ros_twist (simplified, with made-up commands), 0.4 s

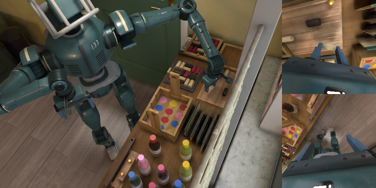R 333 -115 352, 0 0 -100, 0 -100 0, 110. L 349 532 73, -4 -1 -100, 22 -97 0, 44. Base. Camera 968 6 1221, -55 13 -82, 42 90 -13

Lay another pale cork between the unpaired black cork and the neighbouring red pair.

right_twist: {linear: {x: 0.000, y: 0.000, z: 0.000}, angular: {x: 0.00, y: 0.00, z: 0.00}}
right_gripper: {position: 0.110}
left_twist: {linear: {x: -0.094, y: -0.007, z: 0.001}, angular: {x: -0.06, y: 0.04, z: -0.70}}
left_gripper: {position: 0.038}
cmd_vel: {linear: {x: 0.000, y: 0.000}, angular: {z: 0.000}}
